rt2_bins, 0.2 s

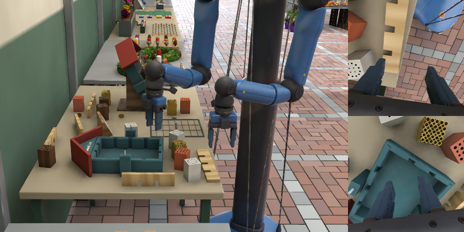R 406 -274 148, 0 0 -100, 33 94 0, 42. L 383 6 123, 0 1 -100, -54 84 1, 72. Base. Camera 1761 509 797, -83 -43 -36, -46 89 2

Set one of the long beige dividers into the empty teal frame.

0 128 128 128 128 128 128 140 129 104 124 130 128 131 60 128 128 128
